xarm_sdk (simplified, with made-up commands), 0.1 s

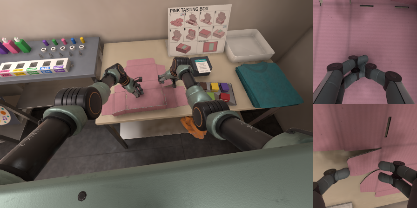R 676 -152 30, 34 17 -92, -6 99 16, 49, tips 0 -35 131, 12 31 130, -12 31 131. L 610 25 16, 2 -43 -90, -100 0 -2, 0, tips 0 -4 140, 12 -2 144, -12 5 137. Base. Camera 114 -11 748, 49 -6 -87, -13 -99 0
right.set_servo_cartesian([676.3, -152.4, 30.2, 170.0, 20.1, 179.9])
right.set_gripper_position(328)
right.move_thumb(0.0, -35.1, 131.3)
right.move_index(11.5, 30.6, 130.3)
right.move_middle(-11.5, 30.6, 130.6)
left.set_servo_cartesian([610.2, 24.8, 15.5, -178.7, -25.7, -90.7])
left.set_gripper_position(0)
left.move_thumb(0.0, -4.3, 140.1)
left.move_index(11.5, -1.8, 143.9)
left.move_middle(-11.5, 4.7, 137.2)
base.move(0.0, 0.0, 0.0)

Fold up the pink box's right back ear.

right.set_servo_cartesian([678.1, -138.1, 46.0, 169.8, 19.9, 179.9])
right.set_gripper_position(221)
right.move_thumb(0.0, -29.0, 129.1)
right.move_index(11.5, 30.8, 130.2)
right.move_middle(-11.5, 30.7, 130.5)
left.set_servo_cartesian([599.8, 28.9, 3.7, -180.1, -25.2, -90.2])
left.set_gripper_position(3)
left.move_thumb(0.0, -21.4, 128.1)
left.move_index(11.5, 14.9, 135.1)
left.move_middle(-11.5, 12.8, 136.7)
